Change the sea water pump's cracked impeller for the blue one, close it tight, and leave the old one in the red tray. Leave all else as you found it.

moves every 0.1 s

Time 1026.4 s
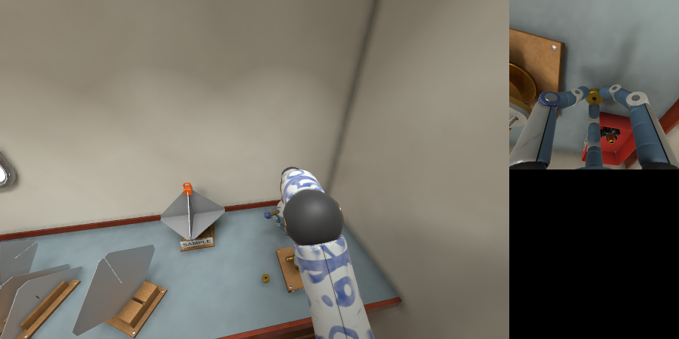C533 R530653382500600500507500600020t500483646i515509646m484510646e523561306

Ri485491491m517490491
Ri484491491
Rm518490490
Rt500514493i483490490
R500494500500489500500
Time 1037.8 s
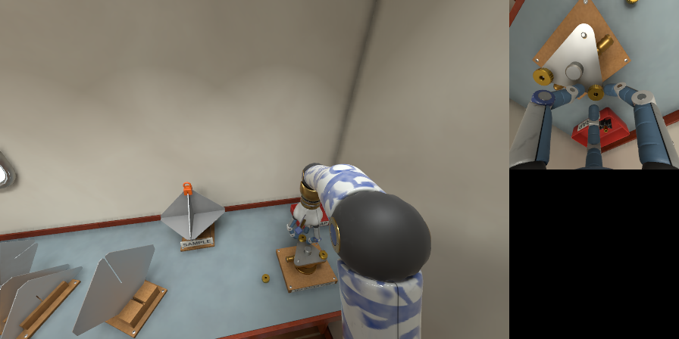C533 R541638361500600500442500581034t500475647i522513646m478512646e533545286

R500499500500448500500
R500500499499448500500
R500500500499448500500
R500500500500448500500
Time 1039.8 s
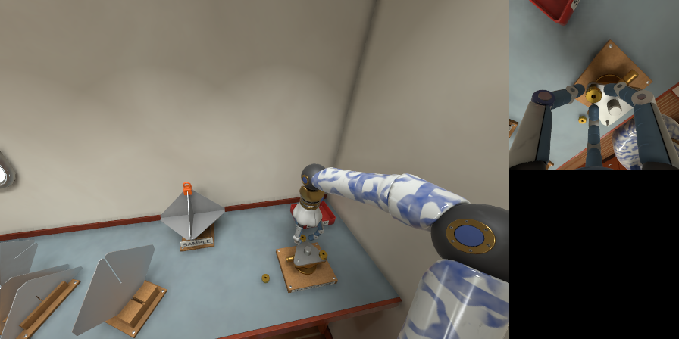C533 R541639361500600500534500406034t500475647i522513646m478512646e572553289

R499500499500498500500
hold
hold
R499503500t500505500i496498500m504498500e505504502
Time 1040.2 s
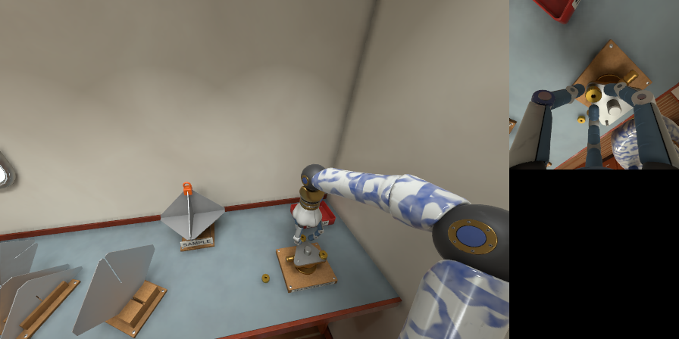C533 R541639361500600500536500407034t500475647i522513646m478512646e573554290

R499505500e507506504
R500504500t500505500i496498500m504498500
Rt500505500i496497500m504498500
Rt500501500i496497500m504498500
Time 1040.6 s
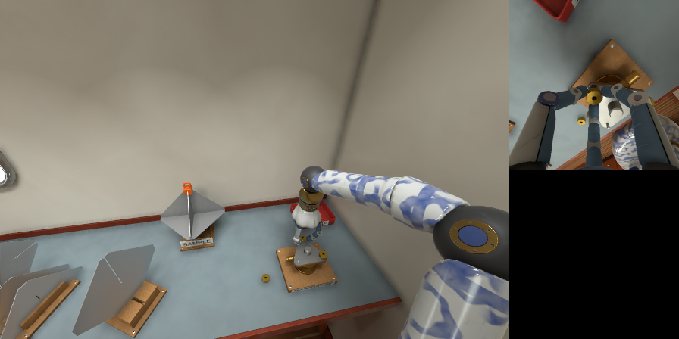C533 R541640361500600500536500407024t500481647i517510647m483510647e575555291

Rt500499500i500499500m504498500
Rt500505498i496497498m504498498
R500500500500504500500t500512495i488493494m511494494
R500500500500523500500t500514494i485491492m514492492e497498500
R500500500500543500500
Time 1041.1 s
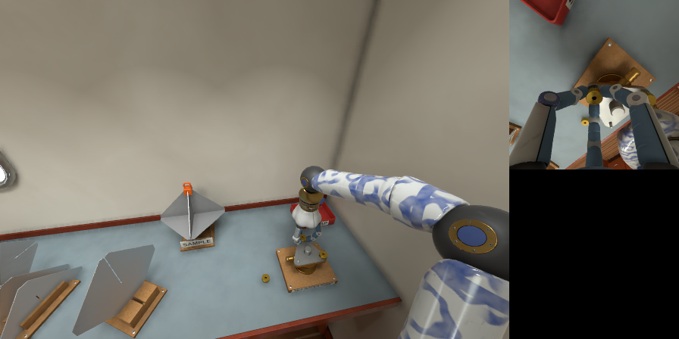C533 R541641361500600500521500402021t500482646i517509646m485509646e574555290

R501500500500552500500t500514494i484492491m514491492
R501500500501554500500t500515493i482491490m515489491
R501500499501555500500t500516492i480490488m517488489
R501499499500555500500
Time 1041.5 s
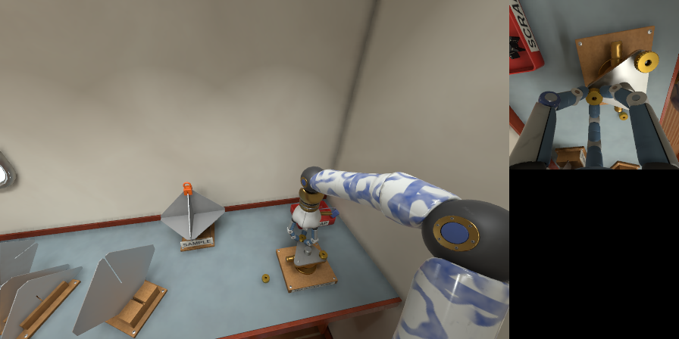C533 R541641361500600501444500417020t500482646i516509646m485509646e567551289

R501499500500554500500i481490489m518488489
R501499499500554500500
R501499499500554500500
R501500499500554500500
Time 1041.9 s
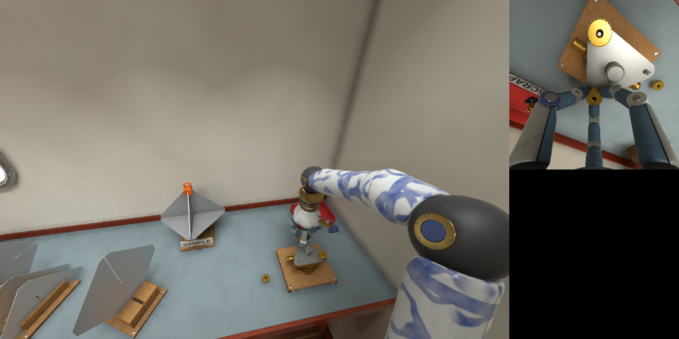C533 R541641361500600500401500485020t500483646i515509646m485509646e560548288

R501499499500554500500
R501499499500554500500
R501499499500555500500
R500499499500555500500
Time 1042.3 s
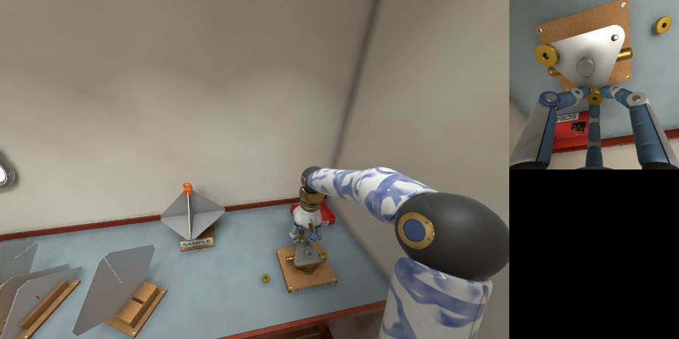C533 R541641361500600500422500563020t500483646i516510646m485509646e555547287

R501499500500554500500
R501499500500554500500
R501499500501554500500
R501499500501554499500
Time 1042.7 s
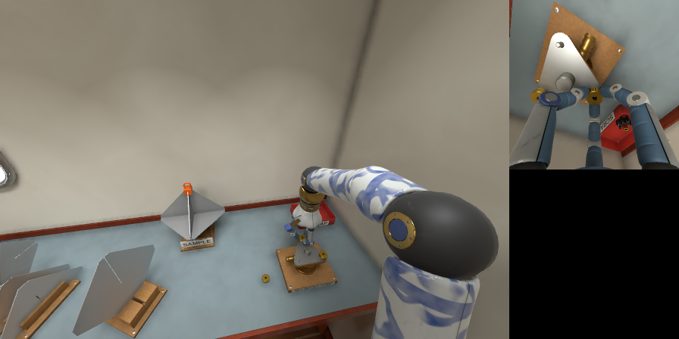C533 R541641361500600500493500600020t500483646i516509646m485509646e551546287

R501499499500554500500
R501499500500554500500
R501499500500554500500
R501499500501554500500i479490489m516487489
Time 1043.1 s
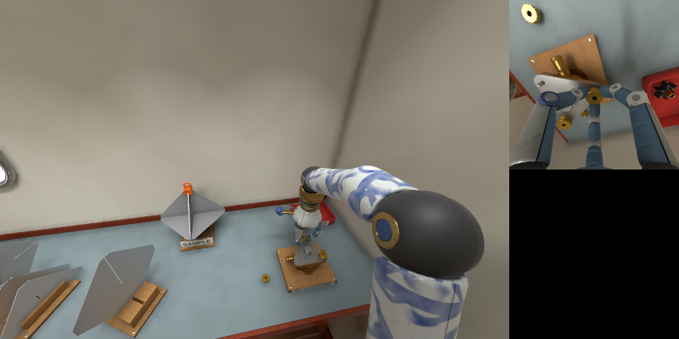C533 R541641361500600500568500573020t500482646i517509646m486509646e547545287

R501499500501554500500
R501499500500554500500
R501499500500555499500e497500500
R501499500500554499500
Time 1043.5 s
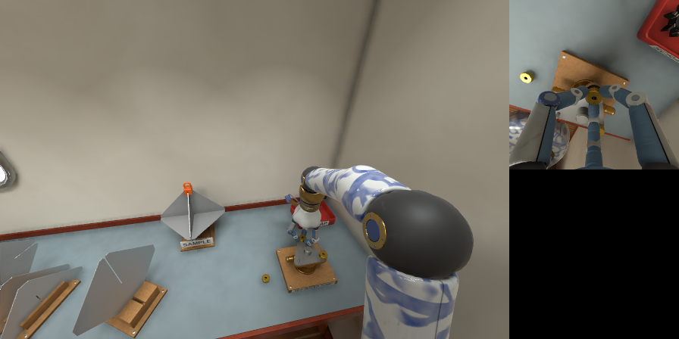C533 R541641361500600500600500499020t500482646i516508646m485508646e544545287

R502499499501554500500
R502499499501554500500
R501499500500554500500
R501499500500552500500i482492489
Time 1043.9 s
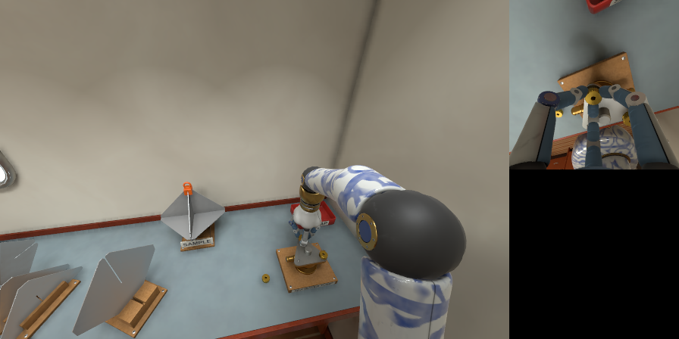C533 R541641361499600500567500426020t500481647i515508646m484507646e542545286

R501499500500540499500
R501499500500527499500
R501499500500521500500
R502499499500519500500t500517492i483490490m519489488
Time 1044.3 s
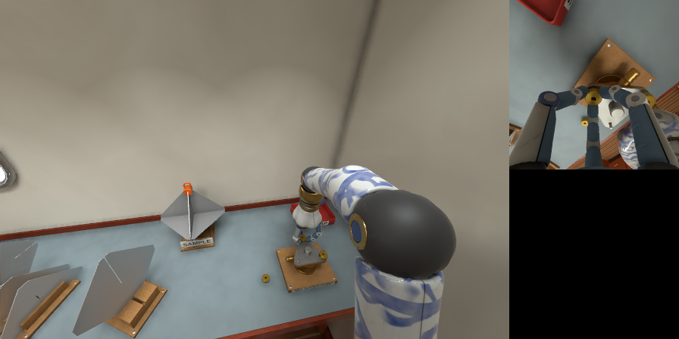C533 R540641361500600500525500403020t500482646i514509646m483507646e540545287

R502500499500519500500e490500500
R502500499500520499500e473502501
R502500499500520499500e459506503
R502499499500520499500e453510504
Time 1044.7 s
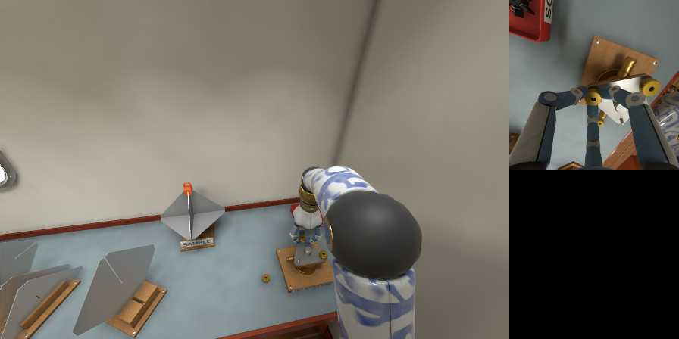C533 R541641361499600500495500400020t500482646i514509646m483507646e530546287

R503499499500521499500i485489490m521490488e451515506
R503499499500521499500e450520508
R503498499500517499500e458521508
R503498499500509499500
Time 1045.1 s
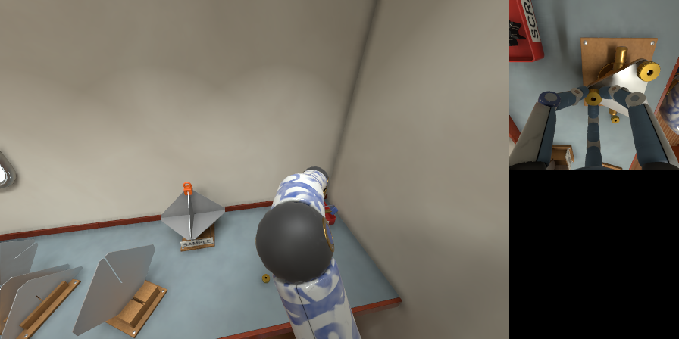C533 R540641361499600500468500405020t500482646i514509646m483508646e510554289

R503498499
hold
hold
R503497499t500510496i490493495m513493494e495503501
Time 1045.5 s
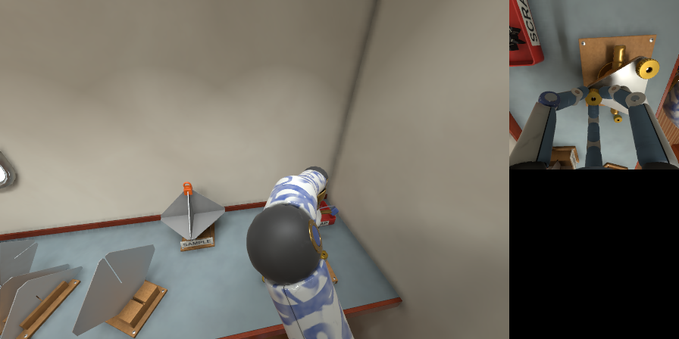C533 R540641361500600500464500407020t500482646i514509646m483509646e509554290

R503495499500498500500t500502499i498499499m502499499e493504501
R503493499500492499500t500499500i501500500m499500500e495502500
R502491499500483499500t500498499i501500499m500500499e502498498
R500495499499467500500t500498500i503501500m501500499e510493497
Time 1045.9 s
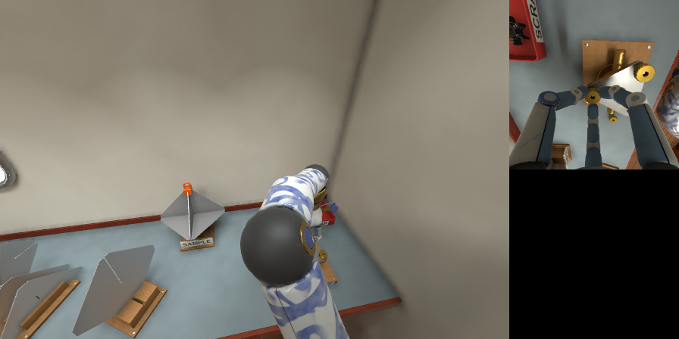C533 R541639361500600501475501403023t500481646i514509646m480510647e507555289

R500499500499454500500t500497500i503502500m500501499
R500500500499449500500t500495501i506503501m498502500
R500500500499448500500m498502500
R500500500499447500500t500497500m498502500
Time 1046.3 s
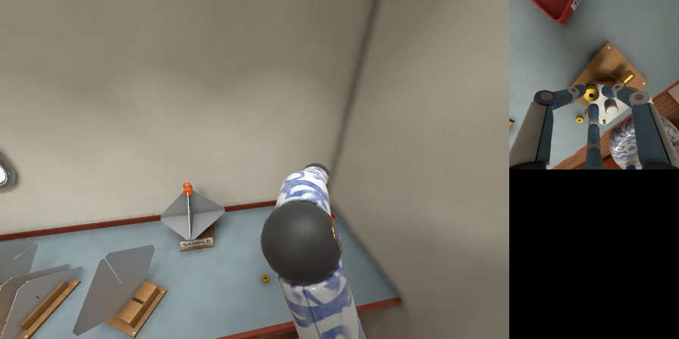C533 R541639361500600500547500412031t500476647i520511646m479511647e514551288

R500500500500448500500
R500500500500448500500i501501500
R500500500499448500500
R500500500499448500500
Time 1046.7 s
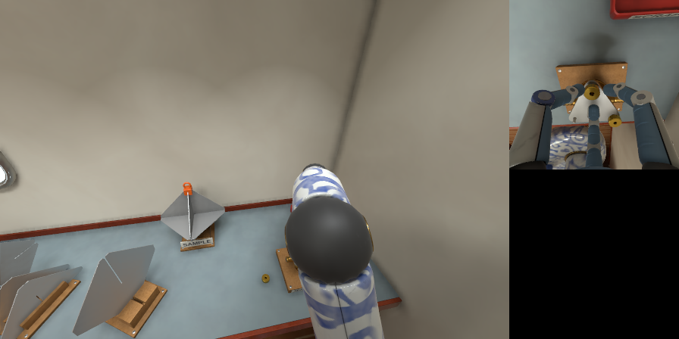C533 R541639361500600500596500472034t500475646i521512646m478512646e521548287

R500500500499448500500
R500500499499448500500
R500500500499448500500
R500499500499448501500
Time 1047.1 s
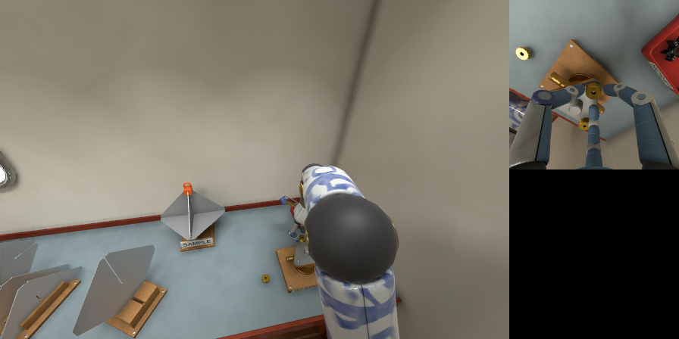C533 R541639361501600500587500549034t500475646i521513646m478512646e526546286

R500500500499448501500
R501500500500448500500
R500500500500449500500
R500500500499449500500
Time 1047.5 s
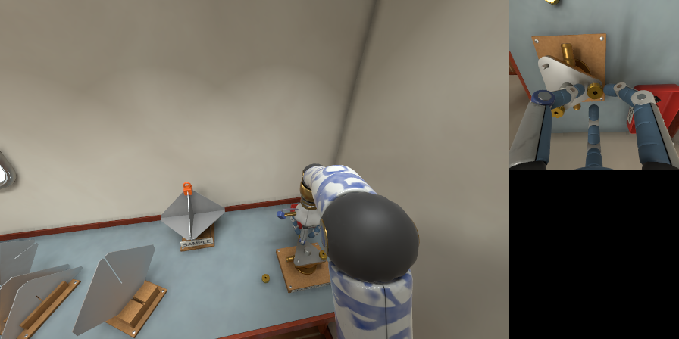C533 R541639361500600500527500596034t500475646i521513646m478512646e531545286

R500500500499448500500e504500500
R500500500499448500500
R500500500499448500500
R500499500499448500500
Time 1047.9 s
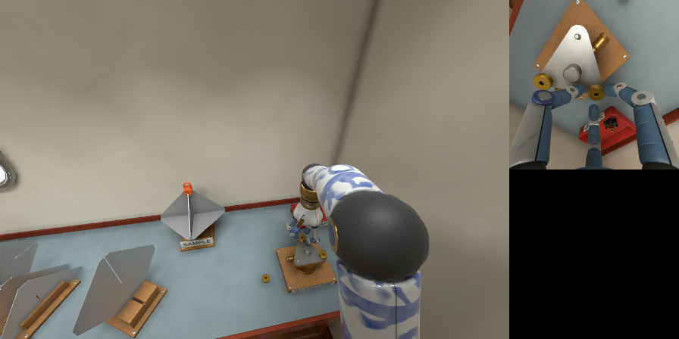C533 R541639361500600500450500587034t500475646i521513646m478512646e533545286

R499499500500448500500
R500500500500448500500
R500500500499448500500
R500500500499448500500
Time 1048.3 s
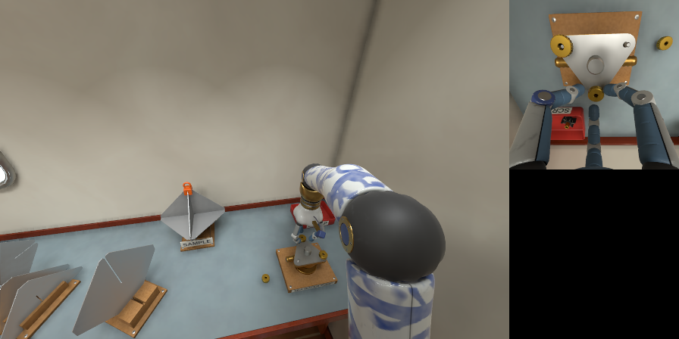C533 R541639361500600500406500535034t500475646i521513646m478512646e537545286

R500500500499448500500
R500500500500448500500
R500500500500448500500
R500500499499448500500e503500500
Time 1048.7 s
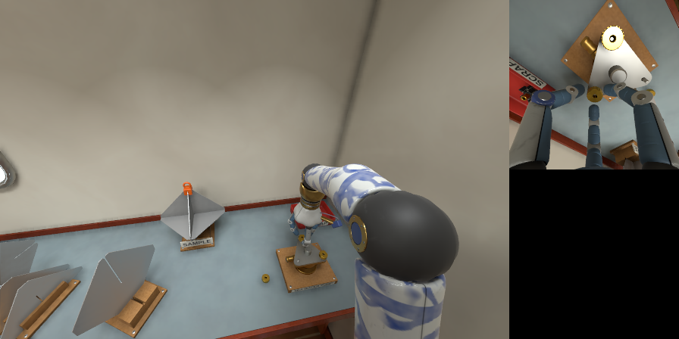C533 R541639361500600500414500449034t500475646i521513646m478512646e540545286

R500500500499448500500
R500500500500448500500
R500500500500451500500
R500500500499462500500
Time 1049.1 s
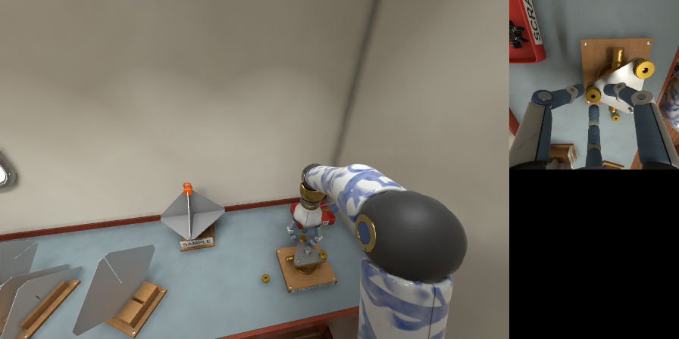C533 R541639361500600500474500403034t500475646i521513646m478512646e542545286

R499501500499474500500e522502501
R499501499500480500500e538504501
R501499500500482501500e543506502
R498499500500482501500e543510504
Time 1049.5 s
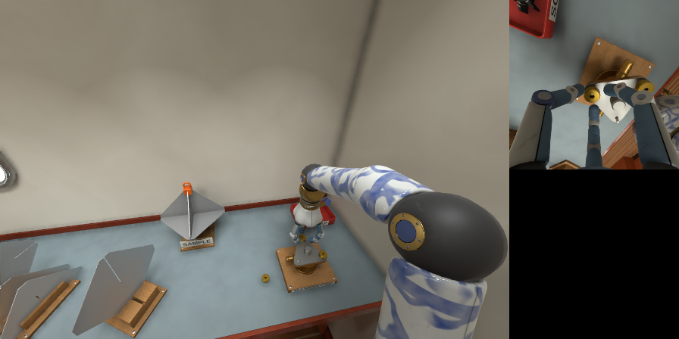C533 R541639361501600499509499400034t500475646i521513646m478512646e555546287

R498500501500482501500e544514506
R499501500500481501500e544518508
R499501501501485501500e535517507
R498500501501493501500
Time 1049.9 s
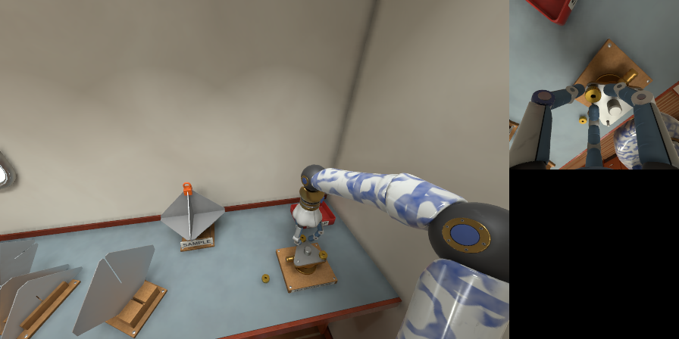C533 R541639361500600500532500405034t500475646i521513646m478512646e572553289

R498499500500498500500
hold
hold
R500503500t500505500i496497500m504498500e505504502
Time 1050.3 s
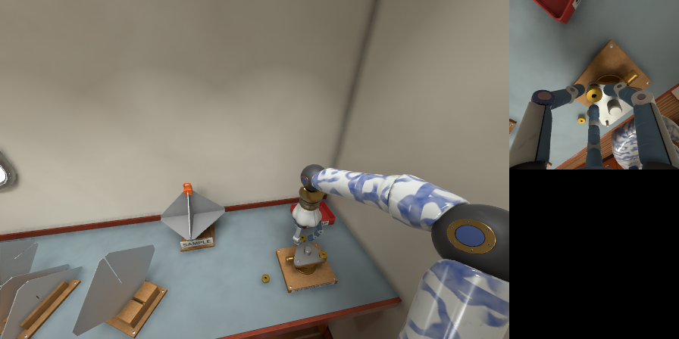C533 R541639361500600500536500407034t500475646i521513646m478512646e573554290

R500506500e508506503
Rt500505500m504498500
Rt500505500i496498500m504498500
Rt500501500i496498500m504498500
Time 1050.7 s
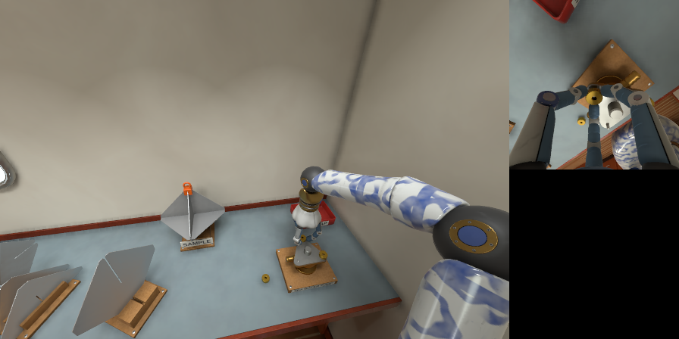C533 R541641361500600500536500407024t500481647i517510647m483510647e575555291

Rt500499500i499500500m504498500
Rt500506497i493496496m507496496
R500500500500504500500t500513494i486492492m514492492
R500500500500523500500t500518492i480488488m519489488e497498499
R500500500500543500500
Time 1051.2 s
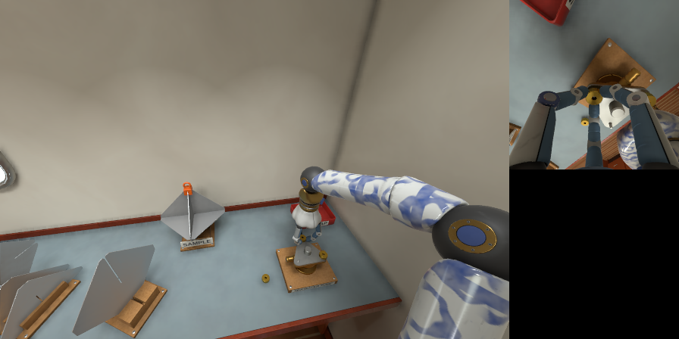C533 R541641361500600500521500402020t500482646i516509646m484509646e574555290

R500500500500552500500i481489489
R501499499500554500500m518489489
R501499499501555500500
R501499499501555500500
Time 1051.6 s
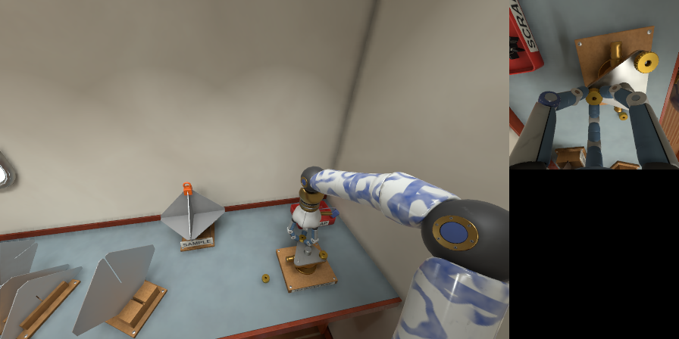C533 R541641361500600500453500412020t500482646i515509646m484509646e567551289

R501499500500554500500
R501500500500554500500
R501499499500554500500
R501499499500554500500
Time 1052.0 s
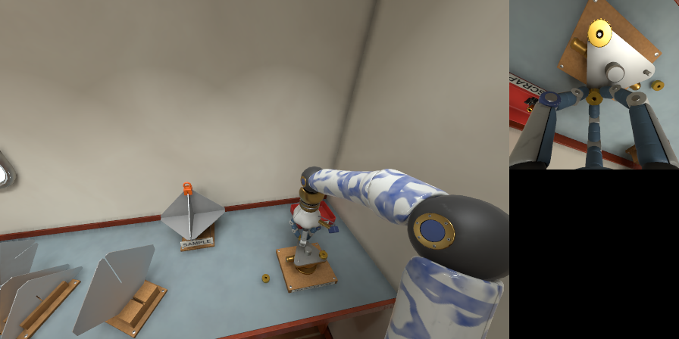C533 R541641361500600500401500485020t500483646i515509646m484509646e560548288

R501499500500554500500
R501499500501554500500m519488488
R501499500501554500500
R501499500500555500500
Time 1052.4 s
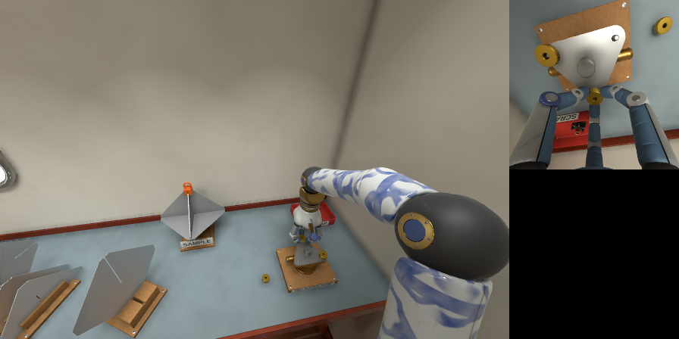C533 R541641361500600500421500562020t500483646i516509646m484510646e555546287

R501499500500555500500
R501499500500554500500
R501499500501554500500
R501499500501554500500
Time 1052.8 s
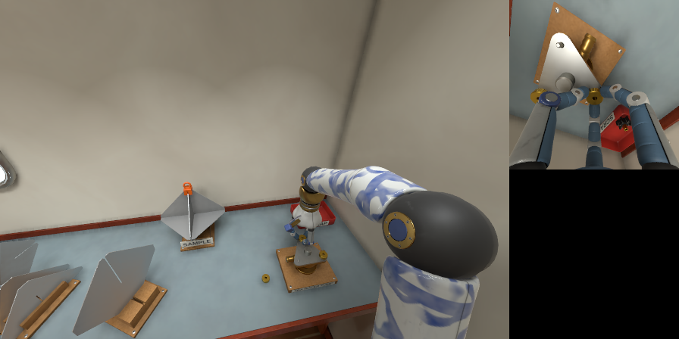C533 R541641361500600500493500600020t500483646i516509646m485510646e550546287

R501499500500555500500
R502499500500555500500
R502499500500554499500i480489488m517487489
R502499500500554499500
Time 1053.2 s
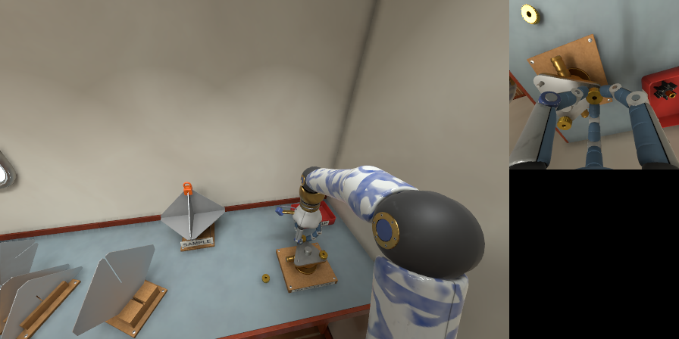C533 R541641361500600500568500573020t500482646i516508646m485509646e547545287

R502499500501554500500
R502499499501554500500
R502499499500554499500e497500500
R502499499500554499500
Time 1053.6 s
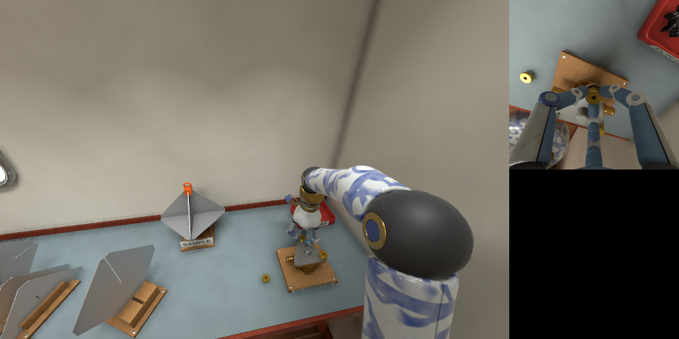C533 R541641361500600500600500499020t500482647i516508646m485508646e544545287

R502499499501555500500
R501499499501555500500m517490490
R502500500500554500500i481492489
R502499500500552500500
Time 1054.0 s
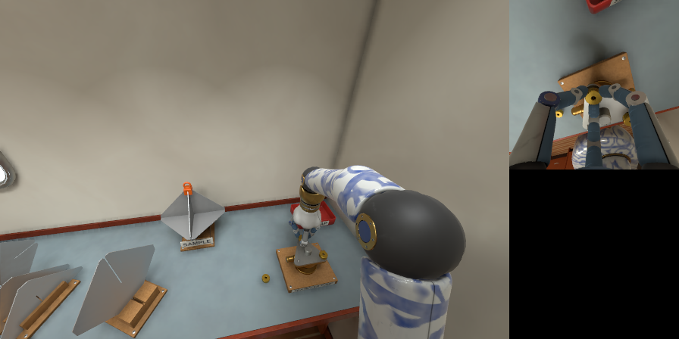C533 R540641361499600500567501426020t500481647i516507646m485509646e542545286

R502499500500540499500
R502499499500527499500t500517491i481493490m517486489
R502499499500521499500
R502499499500520500500i481495490m516483488
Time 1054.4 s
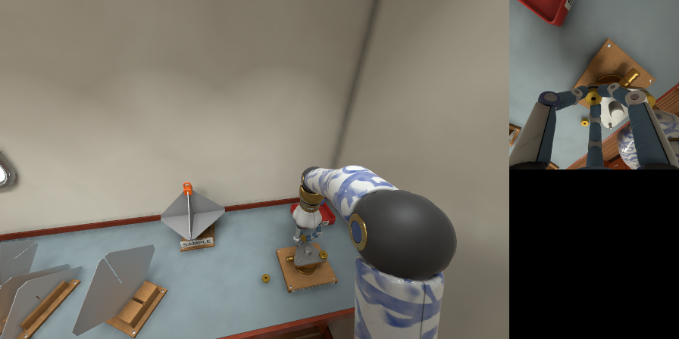C533 R541641361500600500525500403020t500482646i516505645m486511646e540545286

R502500499500520500500e490501501
R502500499499521499500i480497491m515482489e472503502
R502500499499521499500e458506503
R503499498500521499500i480498491m514481488e452510504
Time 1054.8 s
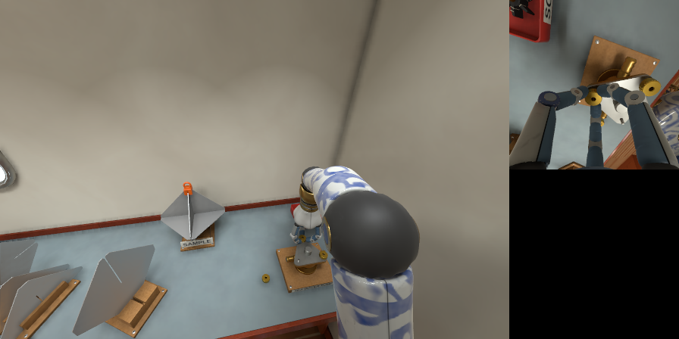C533 R541641361500600500494500400019t500482646i515504645m485512646e529546287

R502499498500521499500e451515505
R501499499500521499500i484501493m515478488e451520508
R501498500500517499500e460520507
R501497500501509499500i484503493m513475487
